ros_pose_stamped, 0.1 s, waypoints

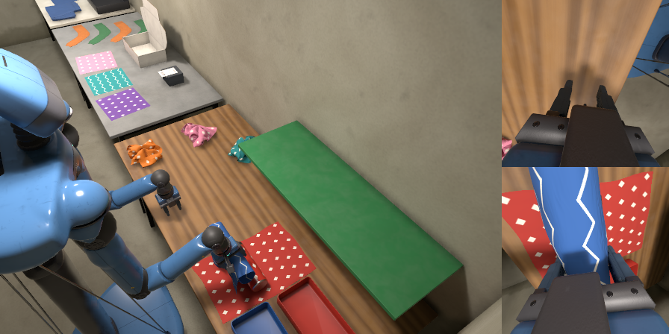R 468 -291 132, 34 0 -94, 94 -1 34, 76. L 377 109 56, 10 0 -99, -99 1 -10, 48. Base. Camera 137 -898 1348, 38 59 -72, 85 -53 2
right_pose: {position: {x: 0.4679, y: -0.2910, z: 0.1319}, orientation: {x: 0.699, y: 0.693, z: 0.122, w: 0.124}}
right_gripper: {position: 0.0755}
left_pose: {position: {x: 0.3773, y: 0.1088, z: 0.0557}, orientation: {x: -0.704, y: 0.708, z: -0.036, w: 0.037}}
left_gripper: {position: 0.0480}
base: {forward: 0.0000, left: 0.0000, turn_left: 0.000}

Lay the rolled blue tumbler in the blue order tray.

right_pose: {position: {x: 0.4686, y: -0.2918, z: 0.1328}, orientation: {x: 0.699, y: 0.694, z: 0.122, w: 0.125}}
right_gripper: {position: 0.0678}
left_pose: {position: {x: 0.3776, y: 0.1082, z: 0.0561}, orientation: {x: -0.704, y: 0.708, z: -0.035, w: 0.038}}
base: {forward: 0.0031, left: -0.1571, turn_left: -0.003}
